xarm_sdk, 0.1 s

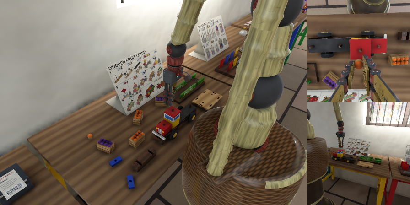R 436 -9 198, 2 0 -100, -30 95 0, 19. Base. Camera -237 570 871, 64 -46 -62, -55 -83 4
arm.set_servo_cartesian([435.8, -9.3, 197.6, -179.9, 1.1, -162.7])
arm.set_gripper_position(125)
base.move(0.0, 0.0, 0.0)

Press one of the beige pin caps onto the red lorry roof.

arm.set_servo_cartesian([410.5, -12.5, 195.3, -179.6, 0.5, -163.5])
arm.set_gripper_position(56)
base.move(-0.1, 0.0, 0.0)
